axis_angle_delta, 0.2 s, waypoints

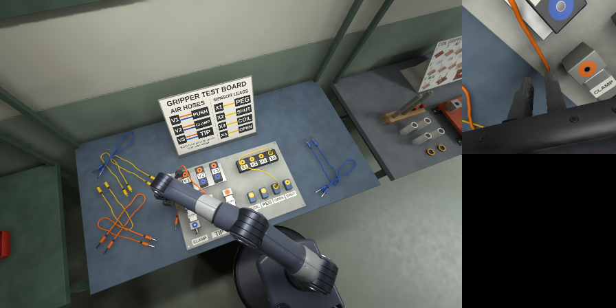R 511 435 71, -5 3 -100, -48 -88 0, 18. Base. Camera 249 301 1086, 35 -16 -92, -34 -94 3

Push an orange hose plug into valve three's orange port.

position: 0.0 0.0 -3.0; rotation: -0.48 -0.86 0.17 3.0
base: 0.0 0.0 0.0
